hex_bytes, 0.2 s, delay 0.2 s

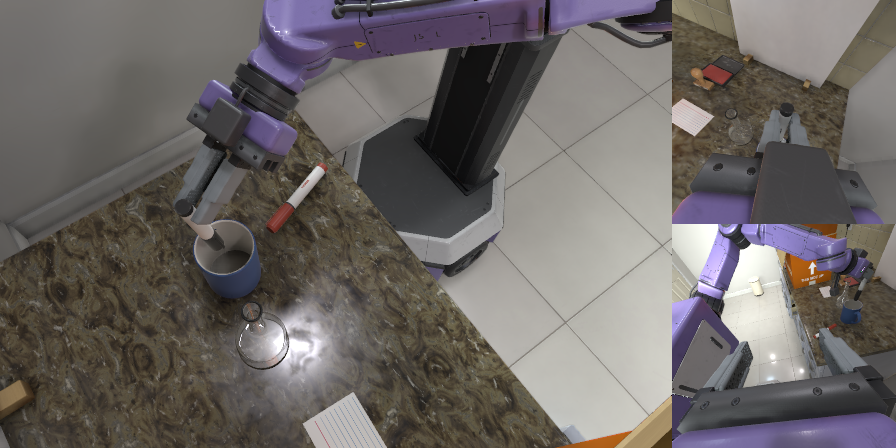R -43 407 740, 48 42 -77, -85 2 -52, 94. L -133 526 278, -52 53 -67, -79 -1 61, 15. Camera 754, 2 90 44, 100 -3 0

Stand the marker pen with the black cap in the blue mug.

8008008008008008000006B67F08DB8178027F1FEB
